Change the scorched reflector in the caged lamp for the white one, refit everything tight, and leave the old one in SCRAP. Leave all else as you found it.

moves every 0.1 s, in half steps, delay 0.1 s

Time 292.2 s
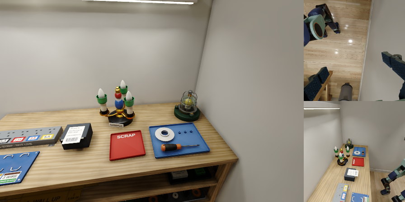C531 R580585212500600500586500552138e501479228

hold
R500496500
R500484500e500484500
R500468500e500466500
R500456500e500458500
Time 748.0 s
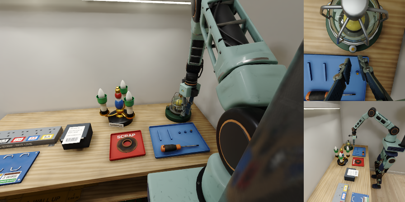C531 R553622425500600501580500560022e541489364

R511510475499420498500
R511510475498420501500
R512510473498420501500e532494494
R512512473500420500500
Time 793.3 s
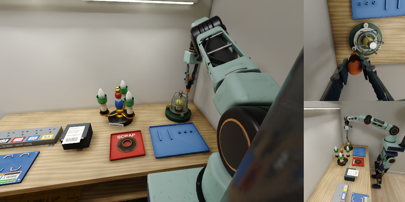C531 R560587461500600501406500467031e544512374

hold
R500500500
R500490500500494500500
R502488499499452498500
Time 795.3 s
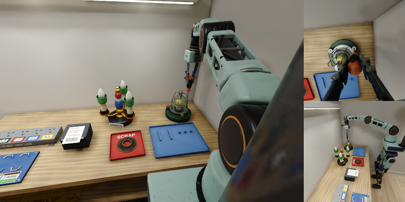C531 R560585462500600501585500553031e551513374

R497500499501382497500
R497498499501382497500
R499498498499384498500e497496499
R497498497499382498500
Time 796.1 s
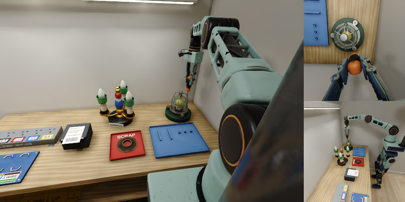C531 R559586462500600501452499588031e551511374

R501510502501594502500
R500510504499614503500
R500510504501620502500
R501510502501620502500
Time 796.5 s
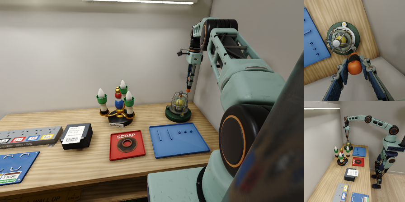C531 R560587462500600501505499600031e551512374

R503510503501620502500
R503510503501622502500
R503510501501620502500
R503510501501620502500
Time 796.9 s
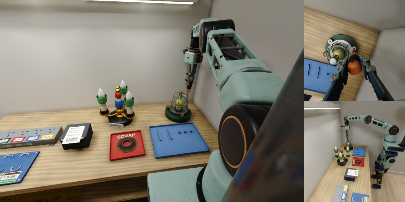C531 R560587462500600501587499549031e549512374

R503510501501622502500
R503510501501622502500
R502510499501620502500
R500510500501620502500
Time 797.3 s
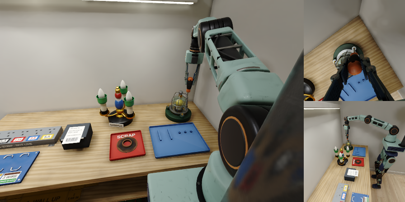C531 R561587462500600501593501463031e548511374

R500510500501622502500
R500510500499620503500
R500510500499620503500
R497510499501620502500
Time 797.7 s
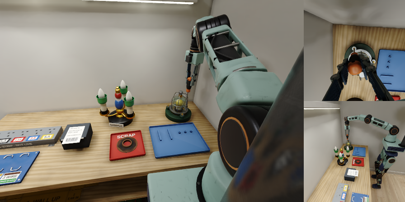C531 R561587461500600501529501404031e546511374

R497510499500620500500
R498510501499620503500
R498510501499620503500
R496510502501620502500
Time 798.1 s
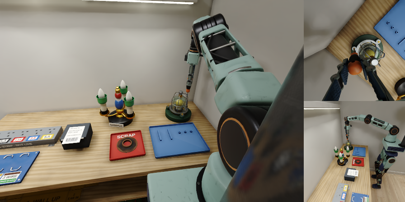C531 R560587461500600501453501412031e545511374

R496508502500612500500
R498500501500572500500
R500490500500518500500
R500488500500456500500
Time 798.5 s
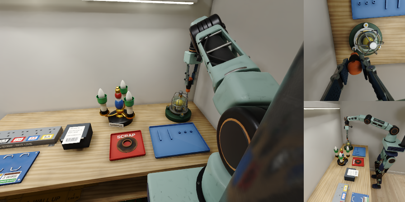C531 R560587461500600501406501466031e543511374

R502492499499406498500
R504498500499388498500
R503498501499384498500
R503500501500382500500
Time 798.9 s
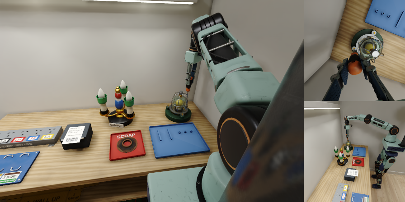C531 R560586461500600501439501421031e544510374

R501500502500382500500
R503500503499382498500
R503500501501382497500
R501500502501382497500
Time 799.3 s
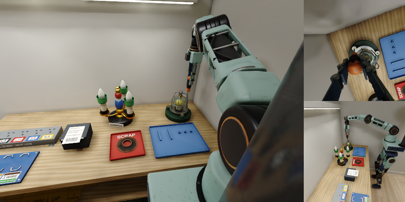C531 R561586461500600501522501403031e547511374

R499498503499382498500
R499500503499380498500
R499500503499382498500e501508502
R498498501499382498500
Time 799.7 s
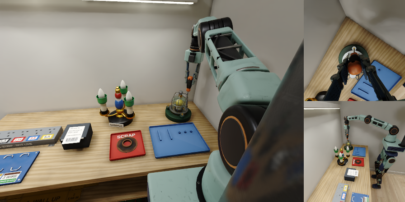C531 R561586462500600501590500457031e549511374

R496500502499384498500
R498500501499382498500
R498500501501380497500
R497500499501382497500
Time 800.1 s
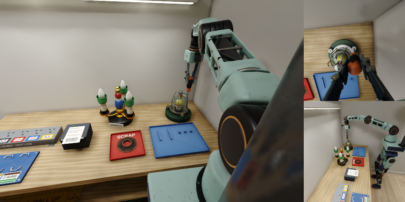C531 R560586462500600501590499543031e549513374

R497498499499382498500
R497498499499384498500
R497500499499382498500
R497498499499382498500
